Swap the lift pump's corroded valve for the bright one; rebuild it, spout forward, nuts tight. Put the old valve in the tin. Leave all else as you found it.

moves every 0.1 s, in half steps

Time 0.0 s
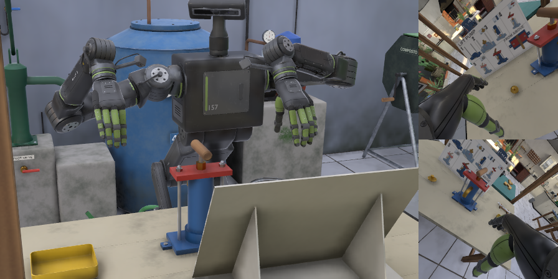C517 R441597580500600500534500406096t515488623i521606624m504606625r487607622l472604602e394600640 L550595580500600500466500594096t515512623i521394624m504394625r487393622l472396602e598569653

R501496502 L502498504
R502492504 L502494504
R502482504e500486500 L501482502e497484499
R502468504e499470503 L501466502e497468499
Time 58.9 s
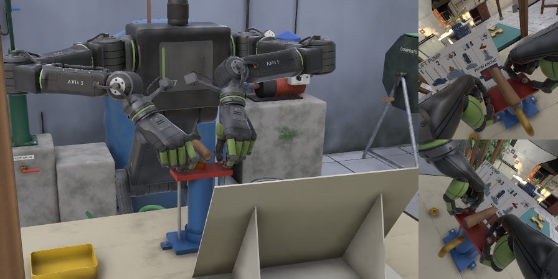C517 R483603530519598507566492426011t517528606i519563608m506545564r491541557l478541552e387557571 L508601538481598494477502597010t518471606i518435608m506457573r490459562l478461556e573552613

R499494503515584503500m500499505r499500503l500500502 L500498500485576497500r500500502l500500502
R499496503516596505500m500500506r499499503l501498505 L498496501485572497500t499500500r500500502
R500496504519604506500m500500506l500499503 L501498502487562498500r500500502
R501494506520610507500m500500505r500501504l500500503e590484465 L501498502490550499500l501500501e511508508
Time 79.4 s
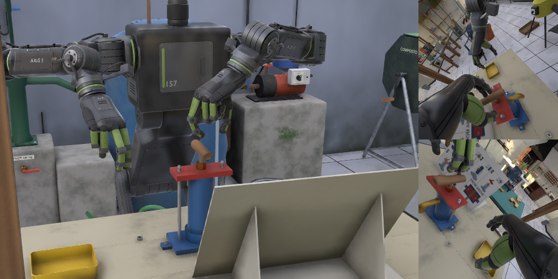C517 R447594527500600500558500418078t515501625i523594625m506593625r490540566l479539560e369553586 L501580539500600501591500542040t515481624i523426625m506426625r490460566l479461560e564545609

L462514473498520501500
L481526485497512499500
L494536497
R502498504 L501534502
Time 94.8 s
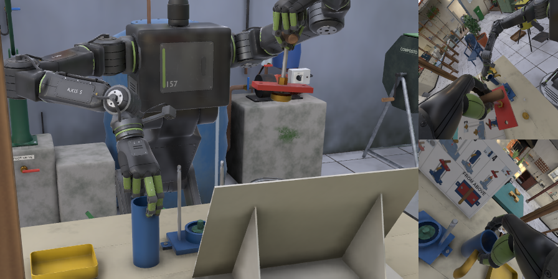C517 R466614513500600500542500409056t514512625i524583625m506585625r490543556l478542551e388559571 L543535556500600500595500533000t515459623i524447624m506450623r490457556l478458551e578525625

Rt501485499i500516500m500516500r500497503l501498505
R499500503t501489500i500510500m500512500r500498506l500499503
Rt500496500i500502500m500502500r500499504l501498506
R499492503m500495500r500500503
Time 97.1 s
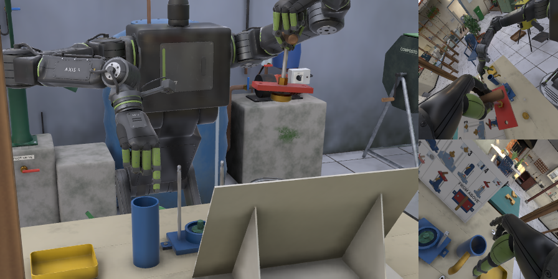C517 R466599513500600500543500410071t515488623i516605624m506544579r490540566l478539559e388553571 L543535556500600500595500533000t515459623i524447624m506450624r490457556l478458551e577525625

Rm500500495
hold
hold
hold
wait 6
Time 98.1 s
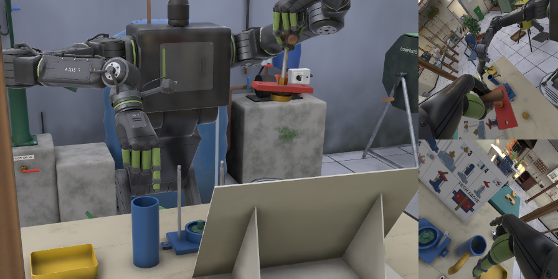C517 R466599513500600500543500410072t515488623i515605624m506544574r490540566l478539559e388553571 L543535556500600500595500533000t515459623i524447624m505450624r490457556l478458551e577525625

R501492511499504498500t500508502i499493502
R503486519501508497500t500515502i499483502
R505478534502516495500t500514501i500484501
R508470548501524493500i500489500
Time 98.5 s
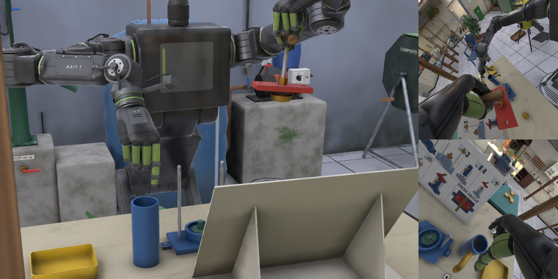C517 R467597517503600501537500407053t515499625i515590626m506544574r490540566l478539559e387553571 L543535556500600500595500533000t515459623i524447624m505450624r490457556l478458551e577525625

R512464560501530490500i500491500
R519464565502532487500i500488500
R527470567502532483500t500501498i500489500
R538478566501532481500t500509499i500489499e521486489
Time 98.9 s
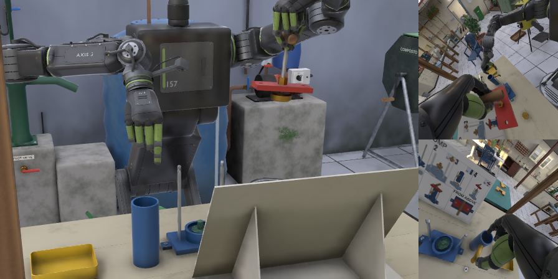C517 R471591530512599500515499401042t515504624i515578626m506544574r490540566l478539559e388551571 L543535557500600500595500533000t515459623i524447624m505450624r490457556l478458551e577525625

R545488562501532481500t500511500i500494500
R550494559500532479500t500512500i500495500
R551502557501530477500t500511500i500495500
R545510551500528475500t500510500
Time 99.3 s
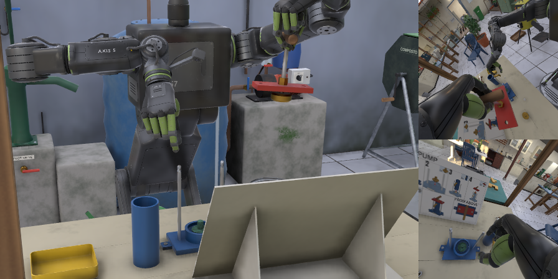C517 R482590542527596496491499400025t515517624i515571626m506544574r490540566l478539559e396550567 L544535556499600500595500533000t515459623i524447624m505450624r490457556l478458551e577525625

R534526543497526474500t500502500i500495499
R523540531494524472500t501512497i502484496m500500498r500501498l501500499e522528490 Lt509470484m500503498
R509554520493522470500t500502499i500497499m501500500r500501500l501500500e503542496
R500564513492520468500t501514497i502489497m500500498r500500498l500500499
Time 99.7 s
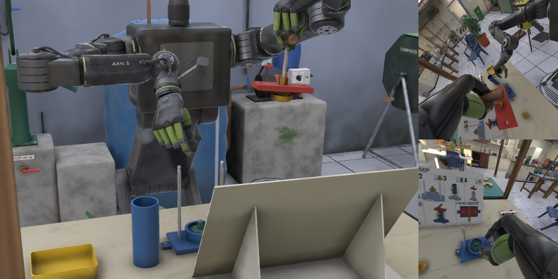C517 R488598548543589486472498404009t516527623i516559623m506544573r490541565l479539559e401556565 L544535556499600500595500533000t515459623i524447624m505450624r490457556l478458551e577525625

R496572509492518468500t499498501i498509502m500500501r500500501l500500501
R498570508490520469500t500503500i500499500m499500500r500499500l500499500
R497568506491522471500t499494502i498509502m500500502r500500501l500500501
R499562503491524475500m500500501
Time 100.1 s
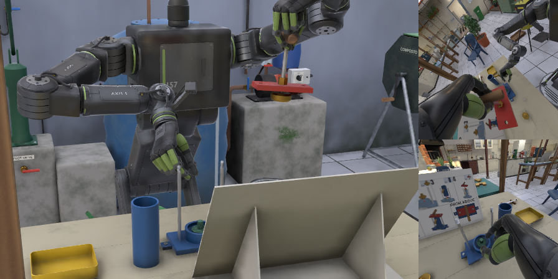C517 R488613548558576472457500410010t515529623i516563624m506544574r490540565l479539559e399571567 L543535556500600500595500533000t515459623i524447624m505450623r490457556l478458551e577525625

R502556495490528481500
R503550494491530482500e532570512
R503542494492526486500e526570518
R503530496494522489500e522562520
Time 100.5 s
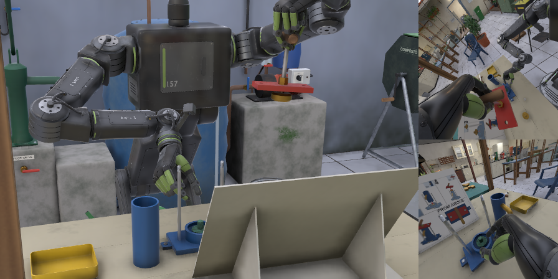C517 R488623546560568457442500419015t515525624i515568625m506544575r490540566l479539560e404586569 L544535556499600500595500533000t515459623i524447624m505450623r490457556l478458551e577525625

R500518500497514495500e513544516
R498508501498508496500e506526511
R498502501e503512505
hold
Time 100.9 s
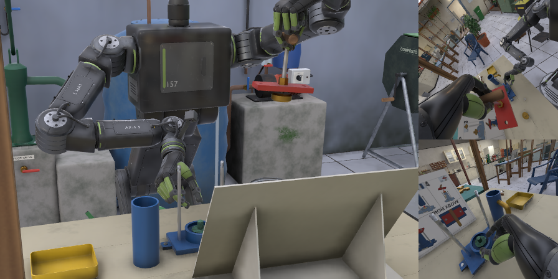C517 R488627545558564450434500425016t515525624i515568625m506544575r490540566l479539560e406592572 L544535557499600500595500533000t515459623i524447624m505450623r490457556l478458551e577525625

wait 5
R498498501
hold
hold
hold
R500502496498504501500t500501500
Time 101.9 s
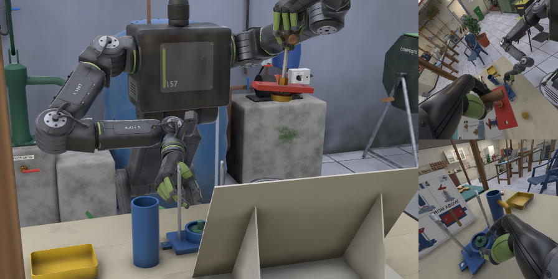C517 R488628545558564450434500425016t515525624i515568625m506544575r490540566l479539560e406592572 L544535556499600500595500533000t515459623i524447624m505450623r490457556l478458551e577525625

R505506488498510501500e517520507
R509510479500518500500e529534512
R513514473500522500500e537542514
R513516473500520500500e536542517
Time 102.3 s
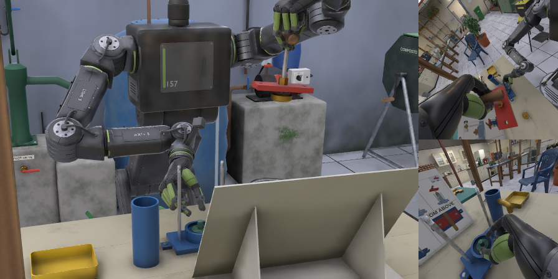C517 R490631539551564443425500434015t515526624i515568625m506544575r490540566l479539560e411598574 L544536556499600500595500533000t515459623i524447624m505450623r490457556l478458551e577525625

R510516476500516500500e530536518
R509514484499510498500e522526515
R508514489e514520513
R505510493e508516511
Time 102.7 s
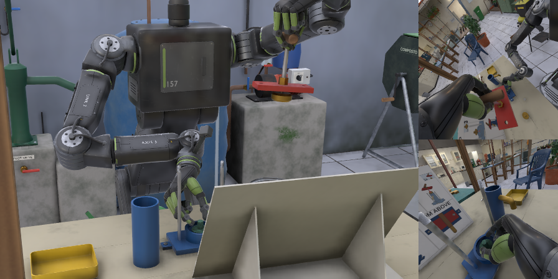C517 R492635535547564440421500438015t515526624i515568625m506544575r490540566l479539560e416605577 L544535557499600500595500533000t515459623i524447624m505450623r490457556l478458551e577525625

R503506496e505514509
Re503508505
hold
hold
Rt500505500i500496500
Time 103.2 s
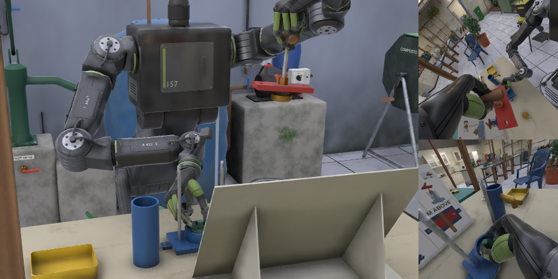C517 R493635535548564440421500438015t515526624i515568625m506544575r490540566l479539560e416607579 L544535557499600500595500533000t515459623i524447624m505450623r490457556l478458551e577525625

hold
Rt500505500
Rt500504500i500496500
Rt500504500i500496500
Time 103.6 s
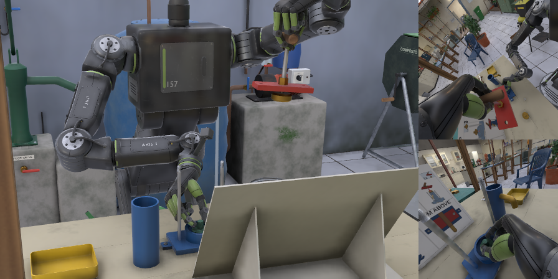C517 R493635535548564440421500438007t515531624i515564625m506544574r490540566l479539560e416606579 L544535556499600500595500533000t515459623i524447624m505450623r490457556l478458551e577525625

Rt500504500i500496500
Rt500499500i501496500
Rt500499500i501496500
Rt500502500i500499500
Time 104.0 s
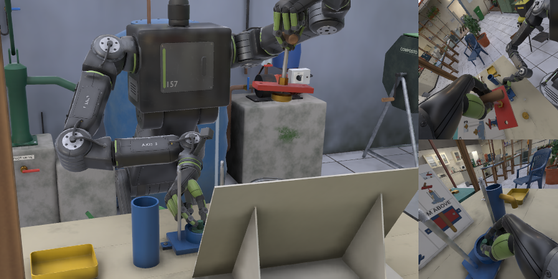C517 R492635535547564440421500438004t515532625i516560626m506544574r490540566l479539560e416606579 L544535557499600500595500533000t515459623i524447624m505450623r490457556l478458551e577525625

Rt500508498i500495498m500500499l500500499
Rt501513496i501491496m500500497r500500497l501500497
Rt501513496i502489496
Ri502488496m500500497r500500497
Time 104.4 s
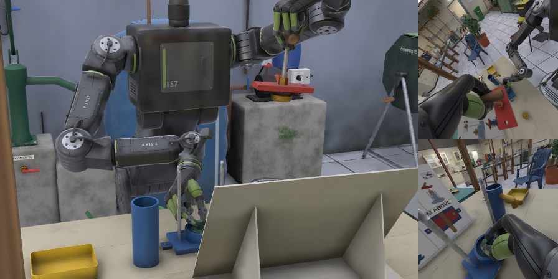C517 R493635535548564440421500438001t515535624i516559625m506544572r490540564l479539557e416606579 L544535556499600500595500533000t515459623i524447624m505450623r490457556l478458551e577525625

Rt501512496m500500497r500500497l501500498
Rm500500497l500500498
Rt501513496m500500497r500500497l500500498
Ri502488496m500500497r500500497l500500498
Rm500500497l500501498
R499494503i502487495m500500497r500501497l500501498
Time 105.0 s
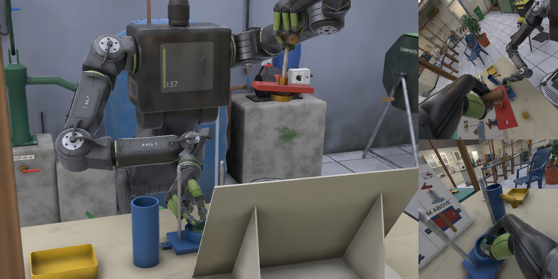C517 R493635535548564440421500438001t515535624i516558625m506544568r491540559l479539554e416606579 L544535556499600500595500533000t515459623i524447624m505450623r490457556l478458551e577525625

R499488503e503506505
R499478503m500500497l500501498e505510509
R497472504t502514496r499501499e504508507
R496468505500498500500e499508507
